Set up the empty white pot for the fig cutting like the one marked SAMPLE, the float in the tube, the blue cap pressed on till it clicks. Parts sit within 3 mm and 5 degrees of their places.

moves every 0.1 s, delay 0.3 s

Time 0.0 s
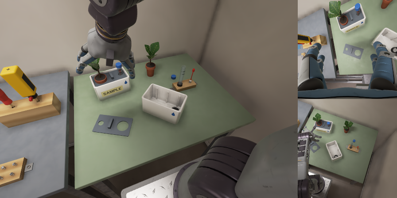C548 R470559337468586540595527518126t518426647i518574647m482574647r482426647e552466252

hold
B500502498
B500508494
B500516488
B500525481
B499533474
B499540468
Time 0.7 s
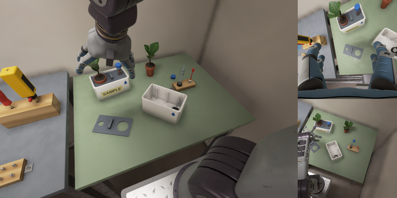C548 R470559337468586540595528518126t518426647i518574647m482574647r482426647e552466252

B498547463
B496554459
B493560455
B491565451
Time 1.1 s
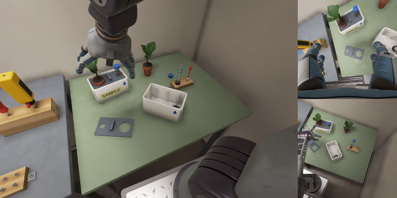C548 R470559337468586540595528518126t518426647i518574647m482574647r482426647e553466252

B489568448
B486571445
B483572444
B479573443
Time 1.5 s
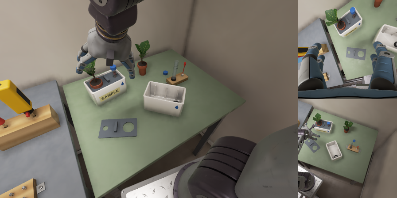C548 R470559337468586540594528518126t518426647i518574647m482574647r482426647e554466253

B476571444
B474569445
B473566447
B471561449
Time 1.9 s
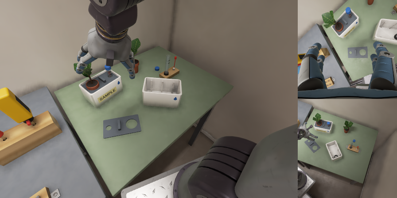C548 R470559337468586540595528517126t518426647i518574647m482574647r482426647e552466252

B471556452
B472550456
B474544461
B476537466
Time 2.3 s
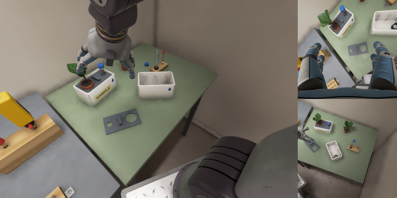C548 R470559337468586540595528517126t518426647i518574647m482574647r482426647e553466254

B479530471
B483523477
B488516484
B493510490
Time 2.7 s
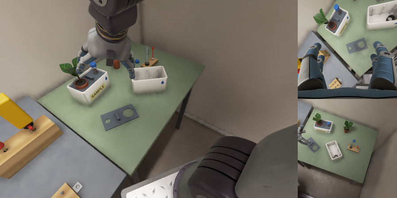C548 R470559337468586540595528517126t518426647i518574647m482574647r482426647e552466253

hold
hold
hold
hold
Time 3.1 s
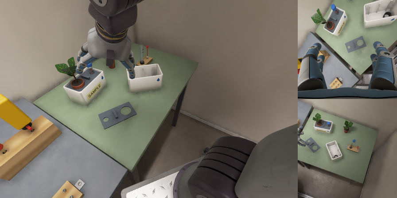C548 R470559337468586540595528518126t518426647i518574647m482574647r482426647e552466252

hold
R503504512501501500500t500502500i500498500m500498500r500502500
R506508526502502500500t500506500i500494500m500494500r500506500
R508513540503502500500t500509500i500491500m500491500r500509500
R510514546505502500500t500510500i500490500m500490500r500510500
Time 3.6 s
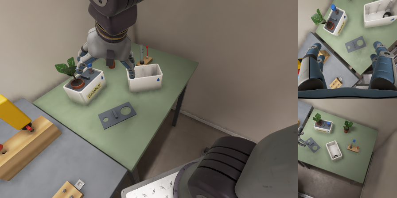C548 R470559337468586540595527517126t518426647i518574647m482574647r482426647e552466252

R511516550506502500500t500509500i500490500m500490500r500510500
R512515551506502500500t500507500i500490500m500490500r500510500
R512516552507501499500t500506500i500490500m500490500r500510500
R512516551508501499500t500505500i500489500m500489500r500511500
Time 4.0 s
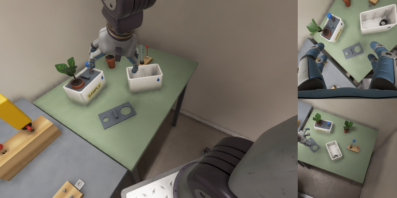C548 R473564351469584544595527516112t518436647i518564647m482564647r482436647e544464258

R511516551508501498500t500506500i500489500m500489500r500511500
R512515551508500498500t500507500i500489500m500489500r500511500
R511515552509500497500t500508500i500489500m500489500r500511500
R512516551510500497500t500508500i500489500m500489500r500511500
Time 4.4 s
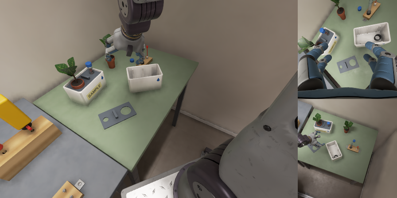C548 R477569370470581551595525517093t518444647i518553647m482553647r482447647e534465272

R511516551510499497500t500508500i500489500m500489500r500511500
R513515551510499497500t500509500i500490500m500490500r500510500
R513516551510499496500t500509500i500495500m500495500r500505500
R512516551511499495500t500510500i500496500m500496500r500504500
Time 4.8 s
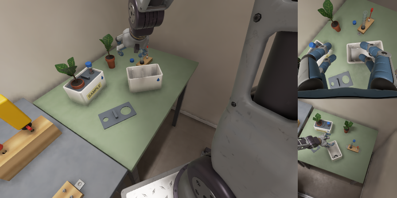C548 R482577393473574561596519519068t518454647i518538647m482538647r482462647e528468289

R512516551511500495500t500505500
R511516549511500495500t500506500
R510513541510500495500t500503499i500496499m500496499r500504499
R506510530508500496500t500507498i500490497m500490497r500510497
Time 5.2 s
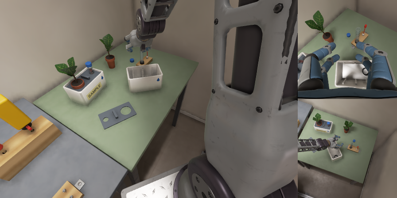C548 R486582412475568569597512523050t518464647i518530647m482530647r482470647e524474306

R504505516505500498500t500502500i500500499m500500499r500500499
R501502506i500503501m500503501r500497501
hold
hold
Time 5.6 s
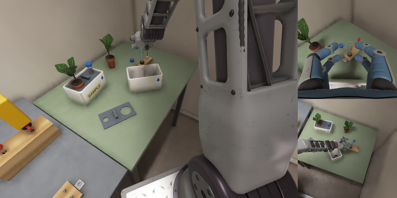C548 R491588430480559578597502524040t518471646i518527647m482527647r482473647e522482320

Ri500501500m500501500r500499500
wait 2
R498505508
R497510515
R497515520
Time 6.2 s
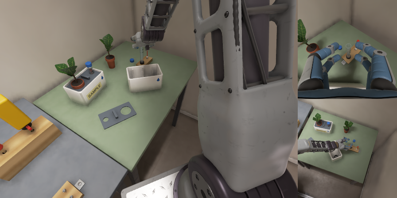C548 R491588433480557580597500524039t518472647i518528647m482528647r482472647e522483321

R497513521
R496514520
R496512517
R498507510
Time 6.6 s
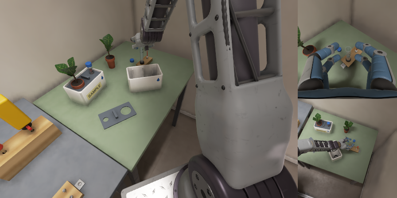C548 R490592439480557580597500524039t518472647i518528647m482528647r482472647e521486326

hold
hold
hold
R500500500t500502500i500498500m500493500r500507500
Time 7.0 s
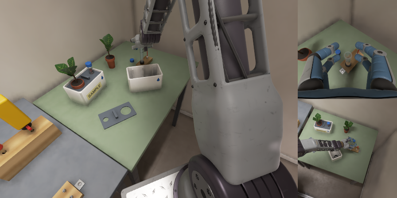C548 R489596445480557580597500524039t518472647i518528647m482528647r482472647e520492332

Rm500496501r500504501
Rm500496501r500504501
Rm500495501r500505501
Rm500494500r500506500
Rm500493500r500507500
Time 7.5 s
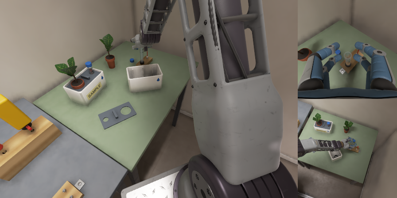C548 R489596445480557580597500524037t518474647i518527647m482524647r482476647e520492332

Rm500493499r500507499
Rm500493499r500507499
Rm500492498r500508498
hold
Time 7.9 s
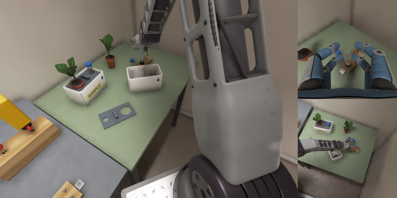C548 R489596445480557580597500524036t518474647i518526647m482518648r482482648e520492332

hold
R500490500
R500479499
R503469494500499500500
R506467486500497499500
R511463476500496499500
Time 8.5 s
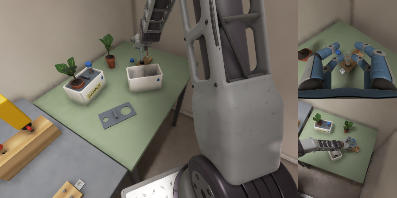C548 R489594445480557580597500524036t518474647i518526647m482517648r482483648e520491332

R515462468500495500500
R518466462500493500500
R519472458500492500500
R521479454499492500500
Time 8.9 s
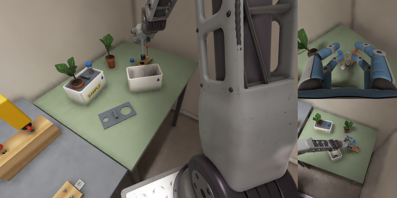C548 R491582440478557579596499527036t518474647i518526647m482517648r482483648e524483322

R521486452499492500500
R520494454500492500500
R518499458500492500500
R515501466499493500500
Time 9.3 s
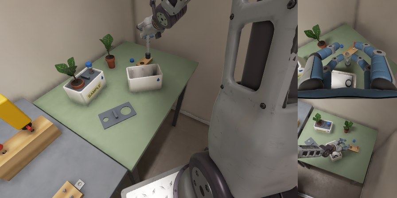C548 R500569420469557576592500538036t518474647i518526647m482517648r482483648e532472304

R510502476499495500500
R505503488
hold
hold
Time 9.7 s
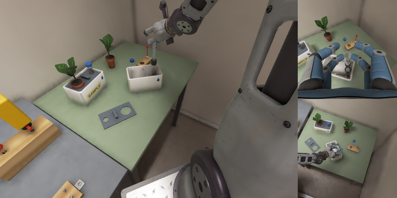C548 R506568404461557572588500547036t518474647i518526647m482517648r482483648e537468291

hold
hold
hold
hold
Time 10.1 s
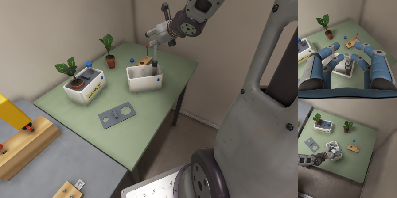C548 R507569402460557572587500548036t518474647i518526647m482517648r482483648e537467289

R499513500
R498527499
R498540499
R500541500
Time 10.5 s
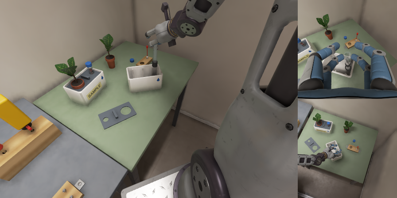C548 R507569402460557572587500548036t518474647i518526647m482517648r482483648e537467289

R500538500
R500530500
R500522500
R500518500
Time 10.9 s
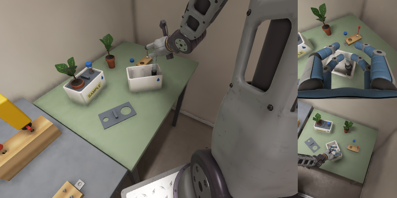C548 R507585402460558571587500548036t518474647i518526647m482517648r482483648e536471300

R500515500
R500514500
R500509500
hold
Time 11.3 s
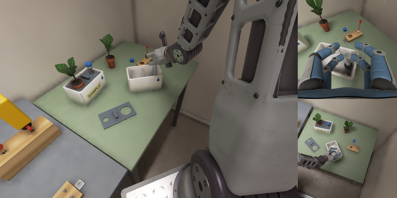C548 R507593402460557572588500548036t518474647i518526647m482517648r482483648e536475310

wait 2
Rm500505500r500495500
Rm500504499r500496499
R500501500m500504499r500496499
Rm500505500r500495500
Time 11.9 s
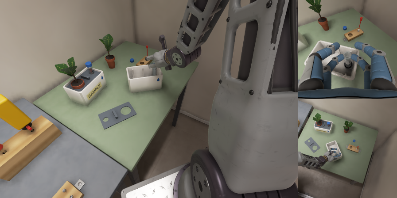C548 R507596402460557572588500548036t518474647i518526647m482517648r482484648e535476313

Rm500506500r500494500
hold
hold
hold
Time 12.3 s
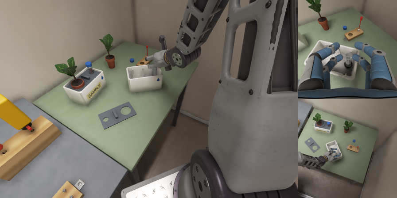C548 R507597402460557572588500548036t518474647i518526647m482521647r482479647e535476313

hold
R505492489501499498500t500497500i500503500m500503499r500497499
R509484480501497496500t500494500i500506500m500506499r500494499
R506483479502494492500t500491500i500509500m500509500r500491500
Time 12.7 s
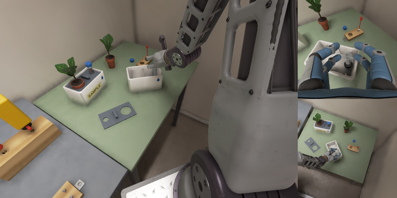C548 R507596402460557572588500548036t518474647i518526647m482526647r482474647e535476313

R498491486503491488500t500491500i500510500m500510500r500490500
R493494490505488485500m500507500
R493495492505488484500
R493495493505488484500
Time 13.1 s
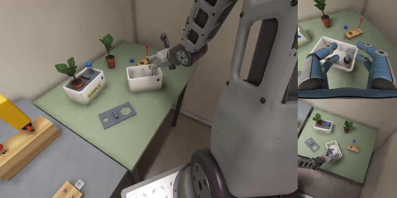C548 R509591396461559571584492553050t518467647i518533647m482533647r482468647e537473305

R492496492504488484500
R492496492504487484500
R492496492504487485500
R493496493504487485500
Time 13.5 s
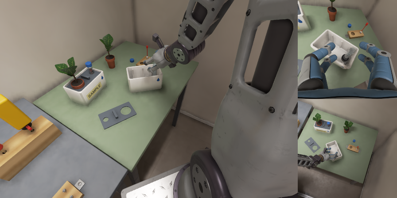C548 R506590392463563569570470565059t518462647i518538647m482538647r482462646e535470299

R493497493504487485500
R493498493504487485500
R493498492504487485500
R492499492503487485500
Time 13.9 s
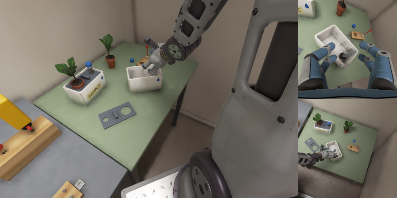C548 R503588389464566566552455573059t518462647i518538647m482538647r482462646e534469294

R492500493503486485500
R492501493503486485500
R493501492502486486500
R493502492502486486500
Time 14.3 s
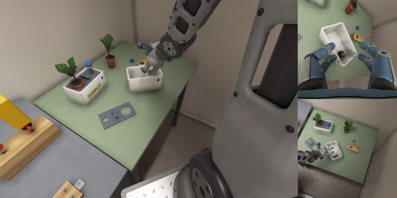C548 R500588386467570563523441578059t518462647i518538647m482538647r482462646e533468291

R493502493502486486500
R492502493502486486500
R492502493502486486500
R493503492502485486500
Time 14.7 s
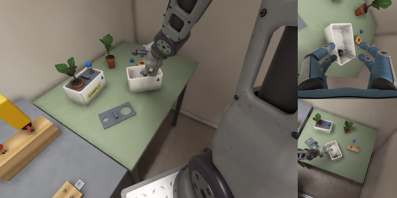C548 R497588383470574560495436577059t518462647i518538647m482538647r482462646e532467288

R493503492502485486500
R493503493502485486500
R492503493501485487500
R492504493501485487500
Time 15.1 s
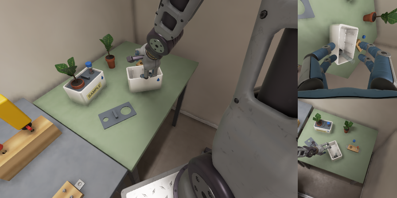C548 R494589380473578556466438571059t518462647i518538647m482538647r482462646e531467287

R492504492501485487500
R493504492501485487500
R493504493500485487500
R493504493500485487500
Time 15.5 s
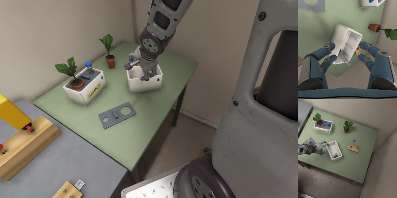C548 R491590377477582553441445559059t518462647i518538647m482538647r482462646e530467287

R492504493500484488500
R493503493500484488500
R493504493500484488500
R493504492500484487500
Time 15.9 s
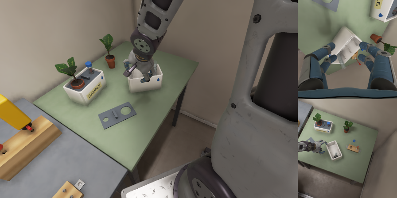C548 R488592373482585549421458544059t518462647i518538647m482538647r482462646e528467287

R492505493499484488500
R492505493499484488500
R493505493499484488500
R493504493499484488500
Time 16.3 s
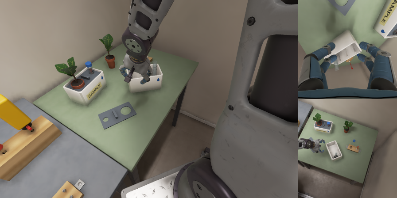C548 R486594370486588545407473524059t518462647i518538647m482538647r482462646e526468287

R493505493499484488500
R493505493498483488500
R493505493498483488500
R492505493498484489500
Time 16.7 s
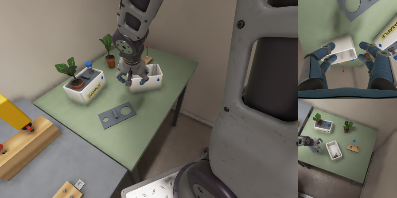C548 R483596368492591542401490502059t518462647i518538647m482538647r482462646e524468288

R492505493498484489500
R493505493498483488500
R493505493498483488500
R493505493497483489500
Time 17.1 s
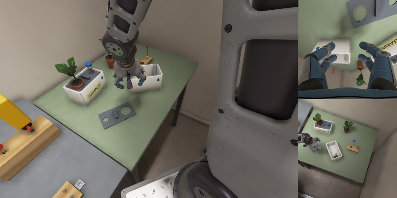C548 R480597365497592539402504482059t518462647i518538647m482538647r482462646e520469290

R493505493497484489500
R493505493497484489500
R493505493497483489500
R493505493496483489500
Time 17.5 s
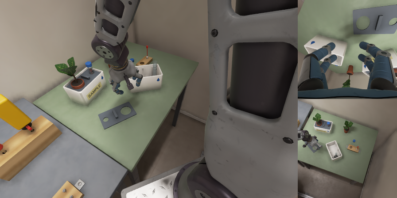C548 R477600361504594535413520456059t518462647i518538647m482538647r482462646e516470291

R493505493496483489500
R492506493496484489500
R493506493496484489500
R492506494496484489500
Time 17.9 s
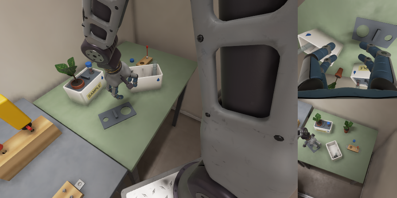C548 R475602358511594533430531436059t518462647i518538647m482538647r482462646e512472292

R493505493496483489500
R493506493495483489500
R493505493495484489500
R493506493495484489500
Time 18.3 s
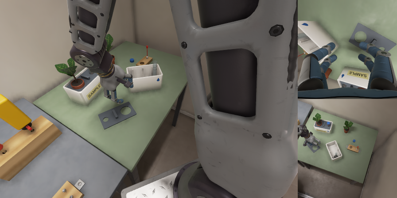C548 R472604356518593531452536420059t518462647i518538647m482538647r482462646e507474294

R493505493495485489500
R495503496496490493500
hold
R501500500500499500500
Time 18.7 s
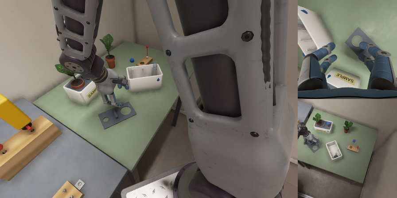C548 R469607353526592530478536409059t518462647i518538647m482538647r482462646e501476295

R500500500
hold
hold
R498502497498494496500
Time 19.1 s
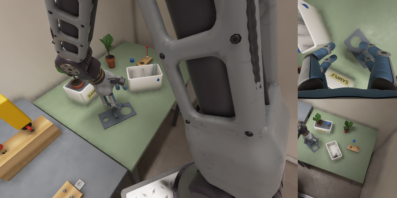C548 R468607352528591530486534407059t518462647i518538647m482538647r482462646e499477296

R495504495495488492500
R492506493494485489500
R492506493494484489500
R492507493493484489500
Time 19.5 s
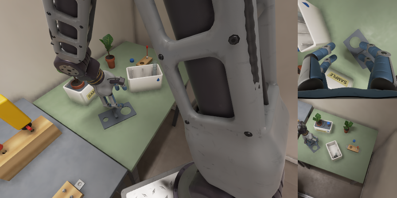C548 R468607352529591530489534407059t518462647i518538647m482538647r482462646e498478296

R493506493493484489500
R493506493493485488500
R493506492493485489500
R492507493493485489500
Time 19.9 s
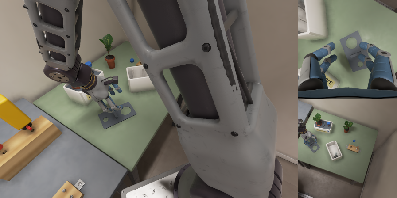C548 R465610348537588529518524404059t518462647i518538647m482538647r482462646e492481296

R493506493493485489500
R494505494494487490500
R495504495495490493500
R497502497497494496500
